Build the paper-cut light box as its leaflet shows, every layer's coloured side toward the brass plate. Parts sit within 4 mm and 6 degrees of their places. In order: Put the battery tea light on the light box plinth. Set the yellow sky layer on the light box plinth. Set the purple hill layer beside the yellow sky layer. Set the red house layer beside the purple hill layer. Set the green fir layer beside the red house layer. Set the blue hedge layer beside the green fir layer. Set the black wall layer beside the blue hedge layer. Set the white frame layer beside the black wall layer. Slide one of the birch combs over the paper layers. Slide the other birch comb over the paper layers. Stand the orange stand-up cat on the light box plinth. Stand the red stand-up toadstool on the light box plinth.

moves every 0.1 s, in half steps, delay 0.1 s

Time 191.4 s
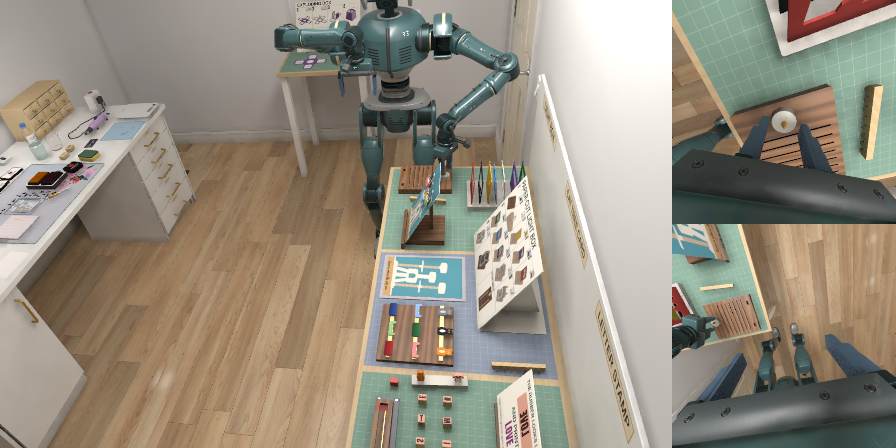C540 R493723692500600500401500517110e429676730 L571806673499600499434499425041e632718703

L535442470500538500496
L538452468500538500500
L538456466500538500496
L540458466500538500500
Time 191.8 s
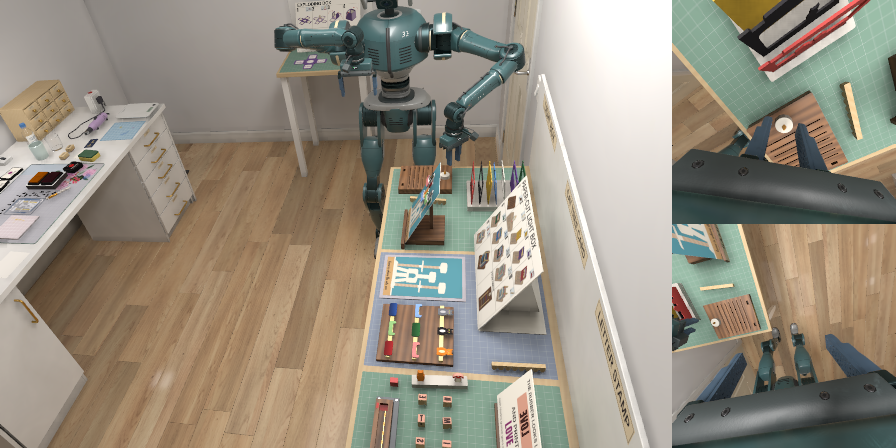C540 R493723692500600500401500517110e429676730 L579793666499600499417499444034e637712706

L542464464500538498496
L544470462500538500500
L544478461500538500496
L547486459500538500500
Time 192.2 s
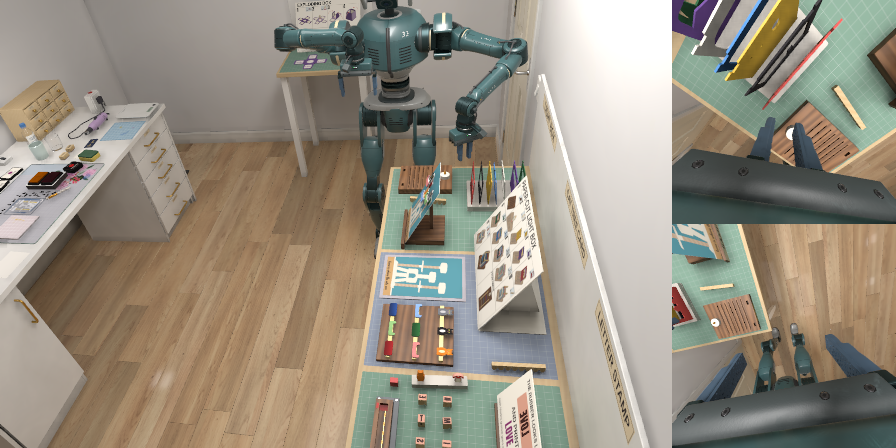C540 R493723692500600500401500517110e429676730 L588785659499600499405499470026e640709709

L549492457500538500496
L551496457500538500500e496496496
L551500455500538500500e495496493
L544506461500534500500
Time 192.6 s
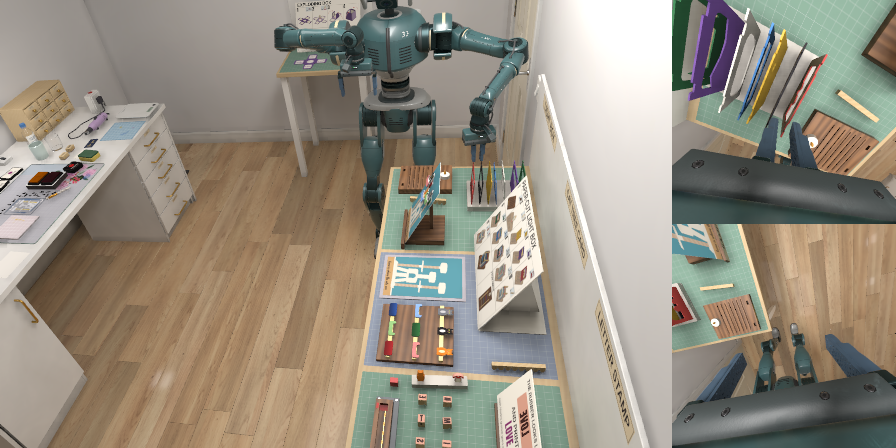C540 R493723692500600500401500517110e429676730 L598783650499600500400499497018e640708709

L531518471500524498500
L518518484500514498500
L509510495
L502502498498502500500
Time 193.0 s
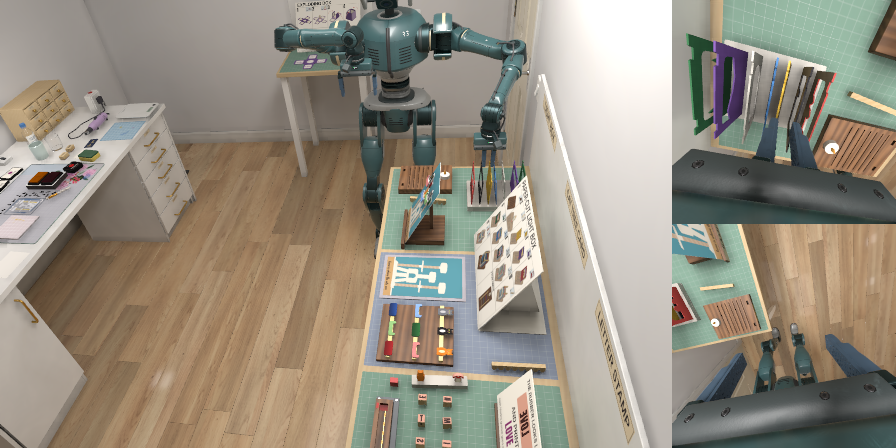C540 R493723692500600500401500517110e429676730 L605786643499600501401499516018e638710707

L500500500
hold
hold
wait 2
L502500502500498502500
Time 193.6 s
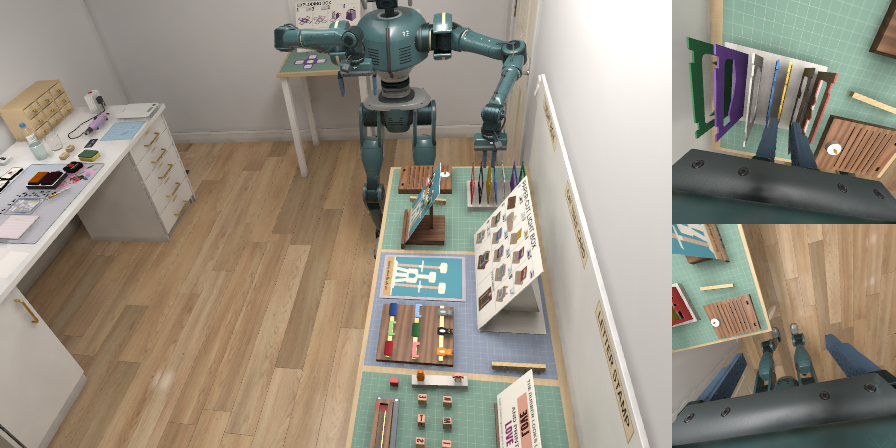C540 R493723692500600500401500517110e429676730 L606786643500600500401500517018e638710707

L504502502
L504516502
L502530500
L500534500
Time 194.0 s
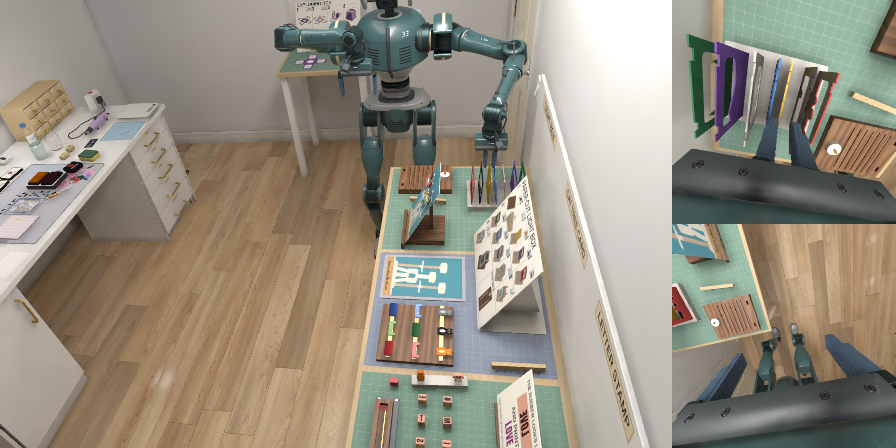C540 R493723692500600500401500517110e429676730 L606787643499600500401499516018e638710708

L500528500
L500514500
hold
L498500500
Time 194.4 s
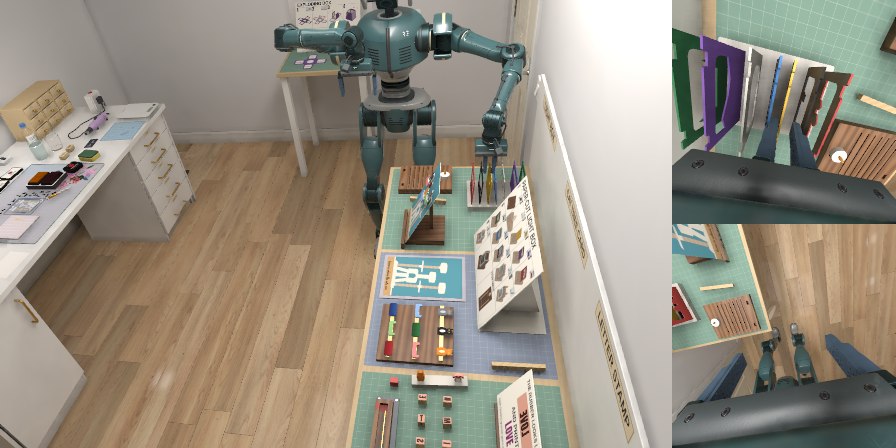C540 R493723692500600500401500517110e429676730 L606793643499600500401499516018e638713707

L498500500500500500495
hold
L500500500500500500495
L500500500500500500496
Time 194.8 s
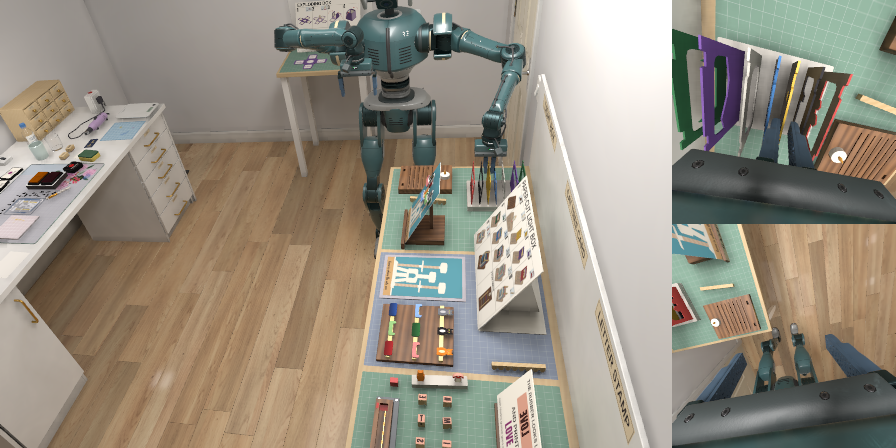C540 R493723692500600500401500517110e429676730 L606793643499600500401499516012e637713707

hold
L500500500500500500497
hold
hold
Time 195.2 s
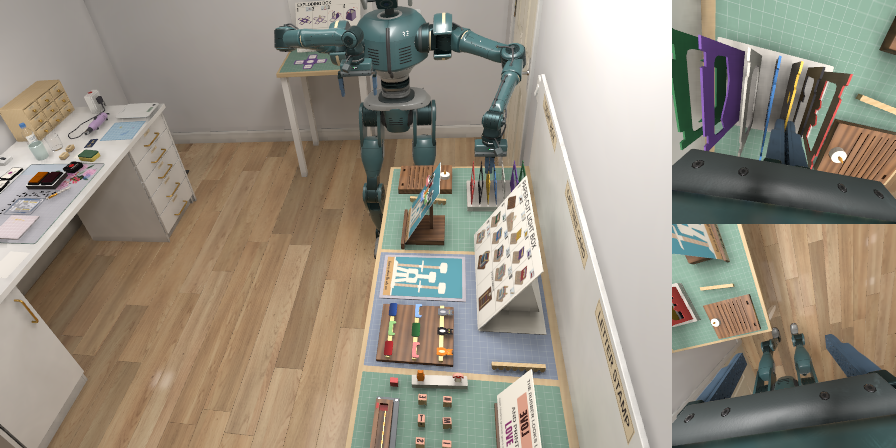C540 R493723692500600500401500517110e429676730 L606793643499600500401499516002e637713707

hold
L500500500500500500497
hold
hold
L500476500500500500504
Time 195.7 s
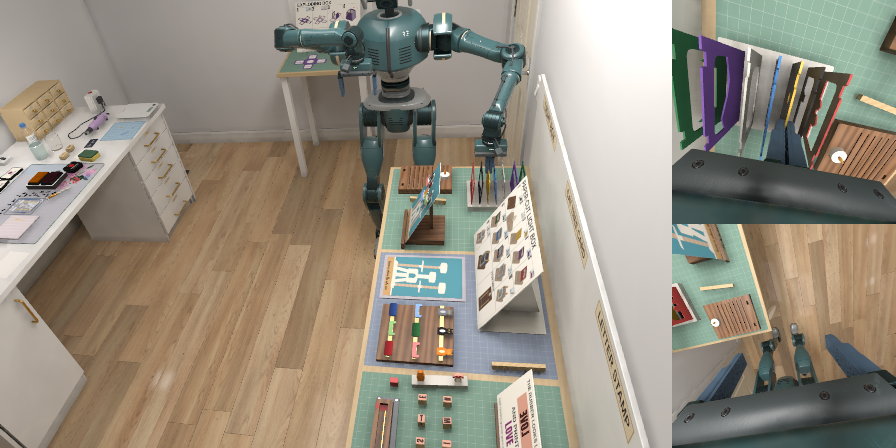C540 R493723692500600500401500517110e429676730 L606793643499600500401499516001e637713707

L500448500
L500422500e511468507
L502408500e511460511
L500398500
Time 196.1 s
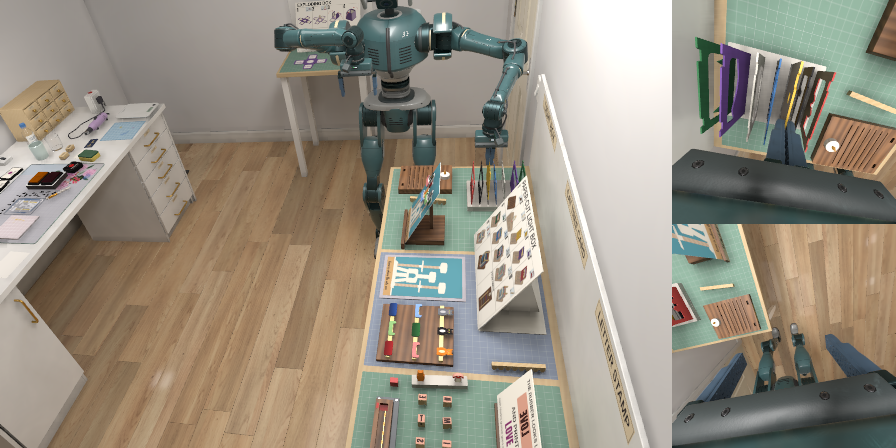C540 R493723692500600500401500517110e429676730 L606780643499600500401499516001e639709708

L498398502
L485404512
L467422527500500500500
L445462544498500500500
